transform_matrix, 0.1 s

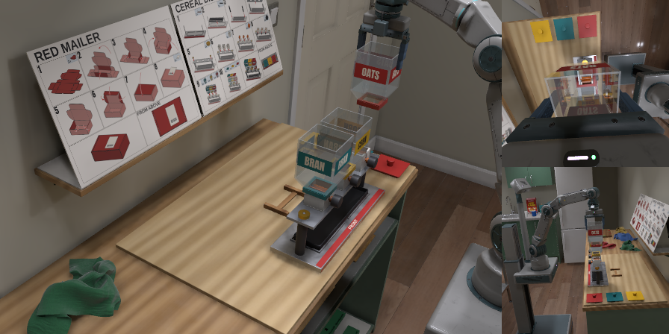R 533 -233 441, 0 0 -100, -100 -1 0, 100. Base. Camera 52 1110 967, 46 -71 -54, -82 -56 4
matrix: 0.012 -1.000 -0.002 0.533 -1.000 -0.012 0.002 -0.233 -0.002 0.002 -1.000 0.441; gripper: 0.100
base: 0.000 0.000 0.000

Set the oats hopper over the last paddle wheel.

matrix: 0.021 -1.000 0.007 0.533 -1.000 -0.021 0.002 -0.236 -0.002 -0.007 -1.000 0.384; gripper: 0.094
